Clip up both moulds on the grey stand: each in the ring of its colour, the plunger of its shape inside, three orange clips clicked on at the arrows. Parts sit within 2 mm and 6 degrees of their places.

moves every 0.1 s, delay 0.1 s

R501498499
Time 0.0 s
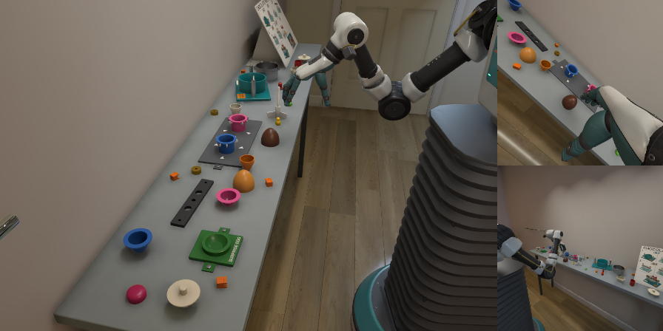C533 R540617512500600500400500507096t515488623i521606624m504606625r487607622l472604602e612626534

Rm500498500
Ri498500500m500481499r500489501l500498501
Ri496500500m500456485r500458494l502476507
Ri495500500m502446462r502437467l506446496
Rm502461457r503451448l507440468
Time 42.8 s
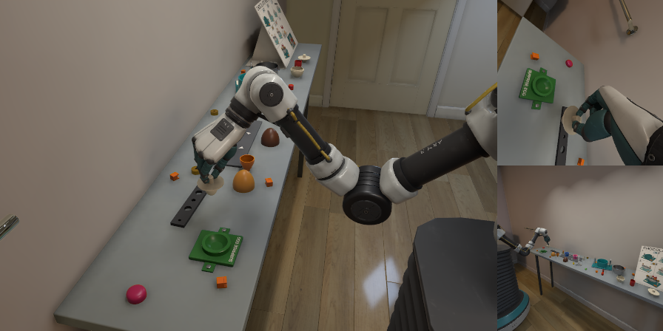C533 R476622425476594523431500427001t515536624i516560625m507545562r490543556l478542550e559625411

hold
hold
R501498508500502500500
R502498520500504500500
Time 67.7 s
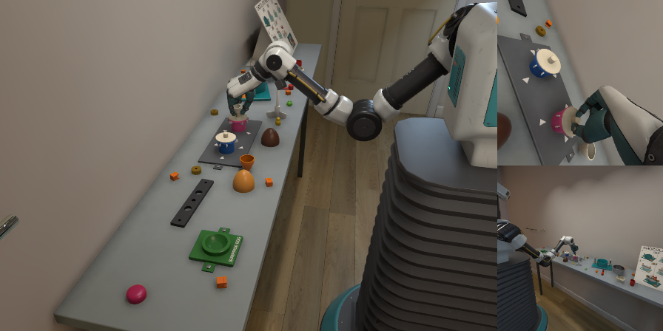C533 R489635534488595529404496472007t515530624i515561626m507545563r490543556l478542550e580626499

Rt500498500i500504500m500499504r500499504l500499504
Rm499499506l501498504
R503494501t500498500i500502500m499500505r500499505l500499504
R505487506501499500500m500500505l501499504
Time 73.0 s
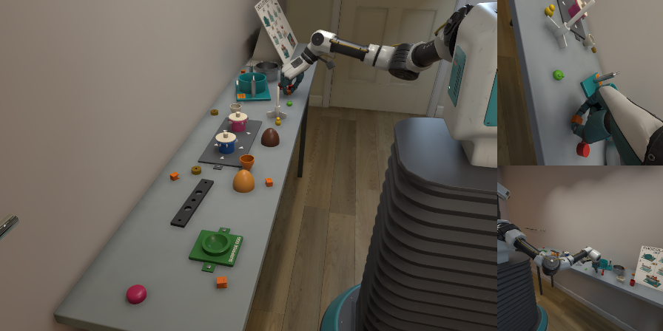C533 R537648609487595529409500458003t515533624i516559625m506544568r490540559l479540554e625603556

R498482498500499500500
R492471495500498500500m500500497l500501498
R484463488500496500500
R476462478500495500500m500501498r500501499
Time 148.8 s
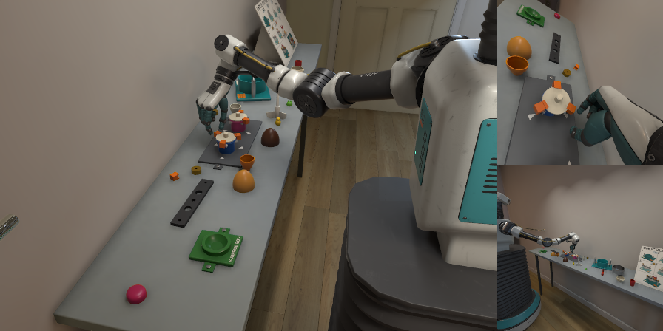C533 R473638513504600495431500428016t515525625i516568626m506544574r490540566l479539559e538592476

R508499495
R509500492
R510501491
R510502490i500499500
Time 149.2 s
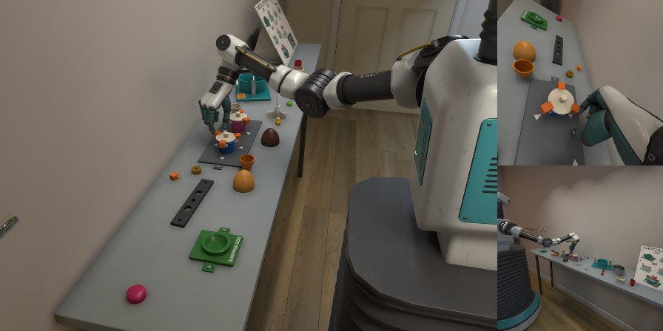C533 R475638512504600496430500428016t515525625i514569626m506544574r490540566l479539559e543597477

R509503490
hold
R506502494i501497500
R502500497
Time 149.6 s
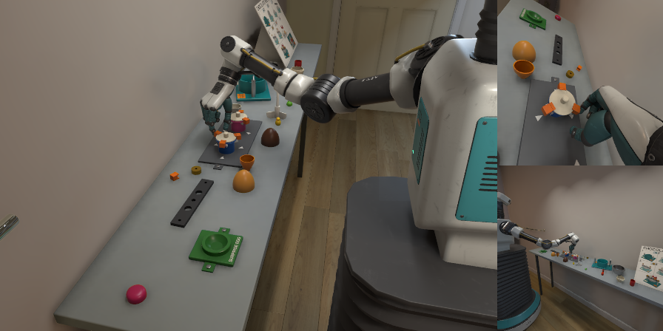C533 R476639512504600496429500429016t515525625i514570626m506544574r490540566l479539559e546599477

R498498501i501496499
R495496503
R495488504i501497499
R496475502i501499500
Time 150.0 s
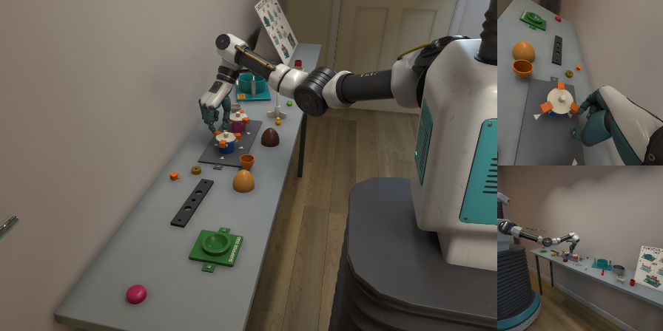C533 R474637513505600495430500428015t515525625i515566625m506544574r490540566l479539559e539593476

R499475501i500501501
R501484499
Ri499501500
hold
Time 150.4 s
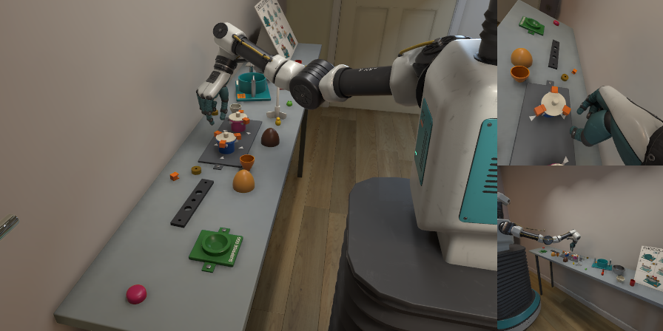C533 R473631514505600495431500428015t515525625i515568626m506544574r490540566l479539559e538590477

R501498498
R500497497500501500500t500499500i500502500
R497495490500504500500
R493494483500508500500
R491494479500513500500
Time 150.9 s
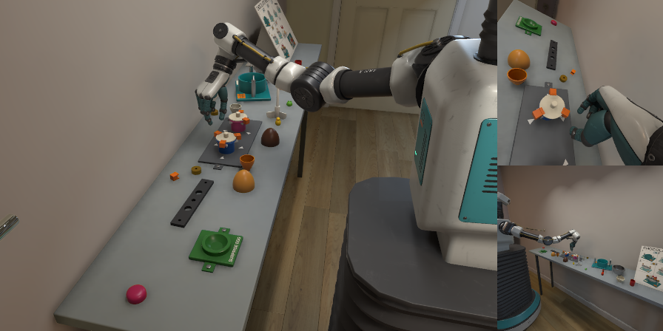C533 R472630511505600495427500432017t515525625i515569625m506544574r490540566l479539559e540594476

R490495477499517500500
R489497476499520500500
R489498476499520500500
R489499477499520500500
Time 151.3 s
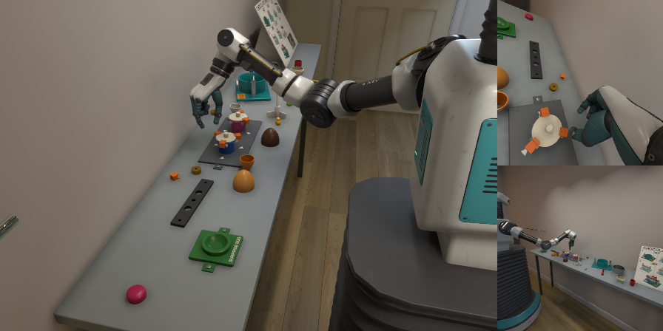C533 R467629502504600493412500452017t515524625i515569625m506544574r490540566l479539559e546604474

R489499477499520500500
R488499477499520500500
R488499477499520500500
R489499477499521500500
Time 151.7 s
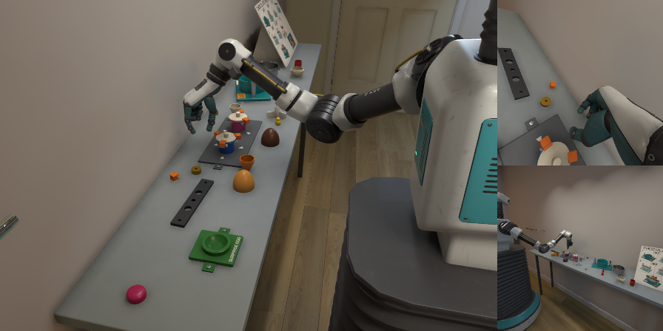C533 R462630493502600491402500478017t515524625i515569625m506544574r490540566l479539559e547612468

R490500477499521500500
R489500477499520500500
R489500477500519500500
R489500477500520500500
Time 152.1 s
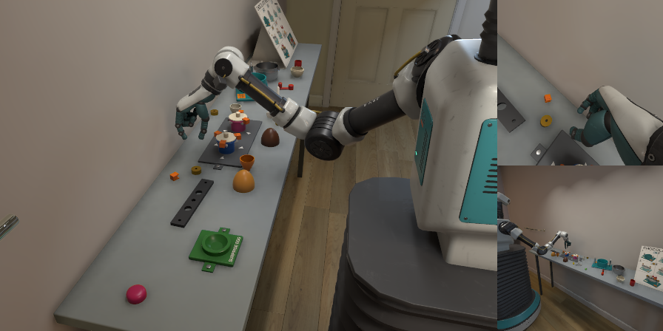C533 R457630485499599490400500507017t515524625i515569625m506544574r490540566l479539559e545619458

R489501477499520500500
R489502477499520500500
R489503477500520500500
R489503477500520500500
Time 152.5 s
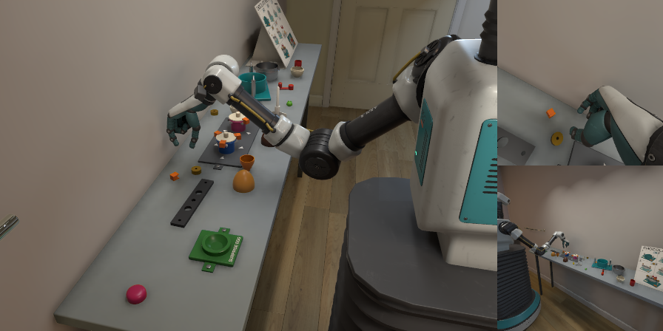C533 R452632476496599489406500534017t515524625i515569625m506544574r490540566l479539559e539624444

R489504478500520500500
R489507478500520500500
R491510480500520500500
R494514485500519501500
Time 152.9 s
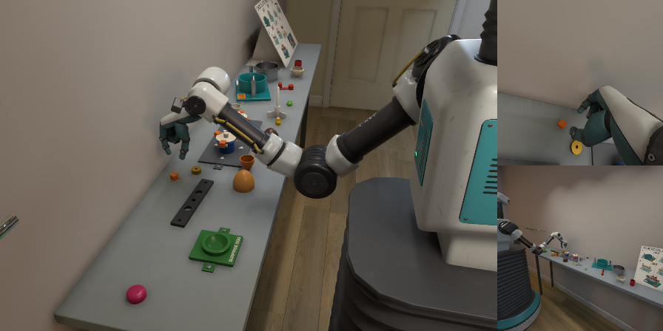C533 R447635468493599490419500559017t515524625i515569625m506544574r490540566l479539559e535625429

R497515491500516501500
R499510495500510500500
hold
hold
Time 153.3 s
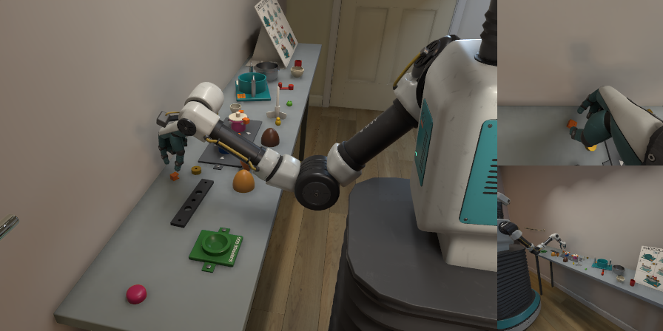C533 R446639465491599491429500571017t515524625i515569625m506544574r490540566l479539559e534626423

hold
hold
hold
R501498500
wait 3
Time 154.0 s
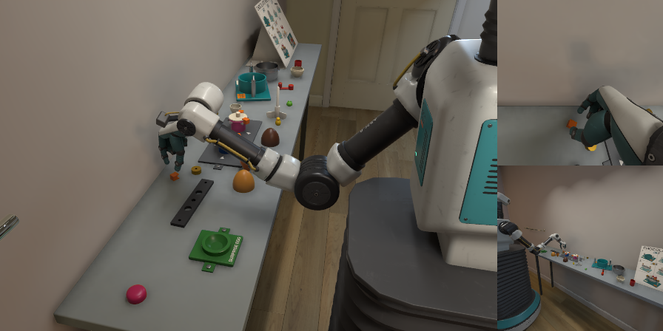C533 R446639466491599491429500571017t515524625i515569625m506544574r490540566l479539559e534626424

R501505499500499500500
R501513499500498500500
R501517499500498500500
R501515499
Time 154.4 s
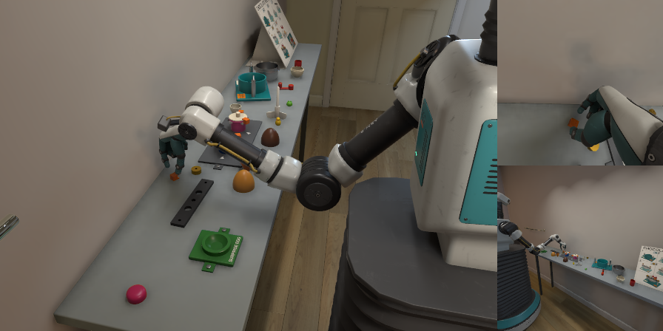C533 R446644466491599490428500569017t515524625i515569625m506544574r490540566l479539559e536627424

R501511499
R501507499
R501503499
hold
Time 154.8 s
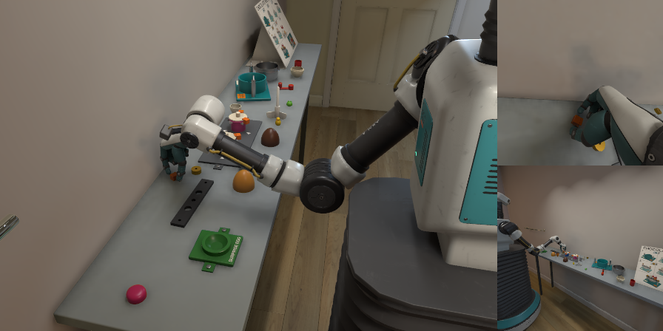C533 R447648466491599490428500569017t515524625i515569625m506544574r490540566l479539559e538628424

R500499499
Rt500506500i500495500
hold
Rt500506500i500495500
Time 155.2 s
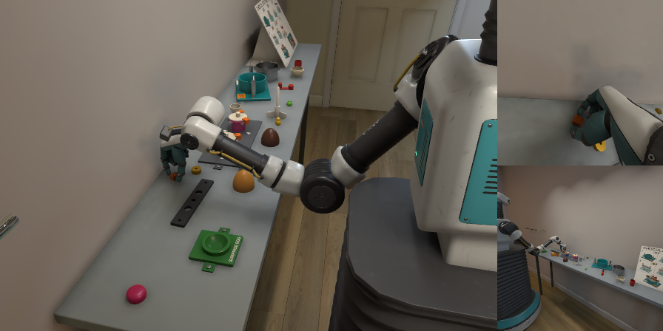C533 R446648466491599490428500569011t515529625i515566626m506544574r490540566l479539559e538628424

Rt500505500i500494500
Rt500505500i500494500
Rt500505500i501494500
Rt500502499i500497499
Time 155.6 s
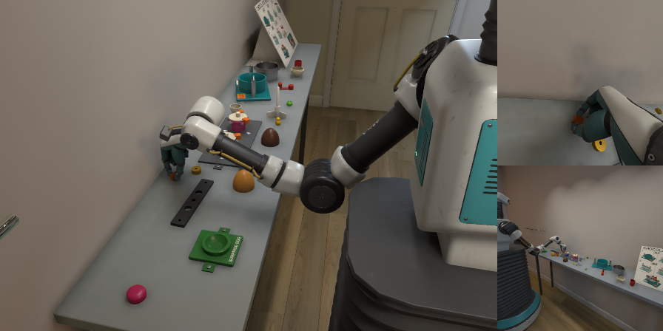C533 R446648466491599490428500569004t515533625i515561626m506544574r490540566l479539559e538628424

Rt500508497i501492497m500500499r500500499l500500499
Rt501513495i502487495m500500497r500500497l500500497
Rt501515495i502486495l501500497
Rm500500497r500500497
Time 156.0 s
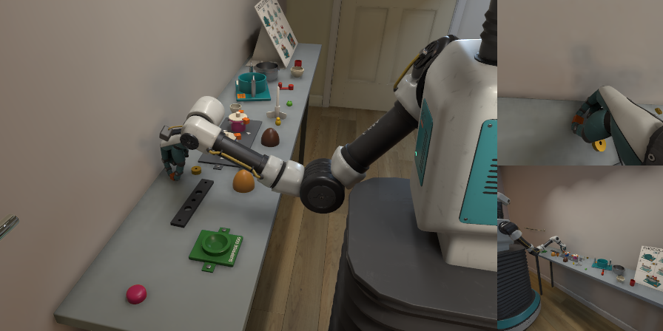C533 R446648466491599490428500569003t515534624i516560625m506544571r490540563l479539557e538628424

Rm500500497r500500497l501501498
Rm500500497l500500498
Rt502514495m500500497r500500497l500500498
Rm500500497l500500498
Rm500500497r500501497l500501498
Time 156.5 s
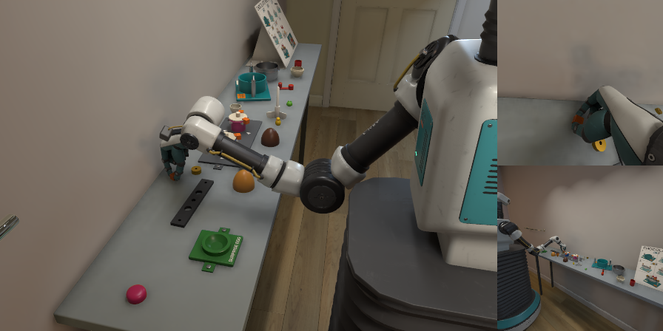C533 R446648466491599490428500569003t515534624i516560625m506544568r490540560l479539554e538628424

R501493499
R501484500500501500500t502514496m500500497r500501498l500501498
R504474506500504500500
R508467516501507500500
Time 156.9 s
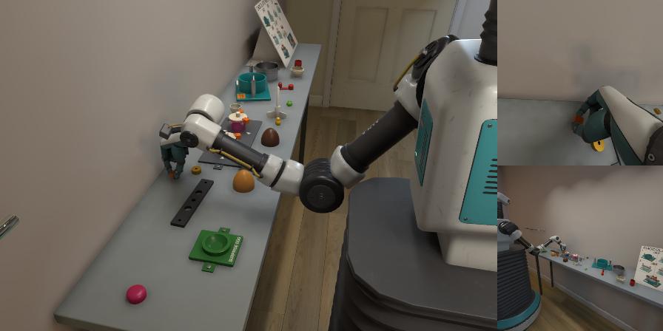C533 R447645466491599490428500570003t515534624i516560625m506544564r490541557l479541552e536627424

R513467528501509500500m500501499r499501499l500501499
R517472538501510500500
R520480544500511499500
R521485546500511499500r500502499
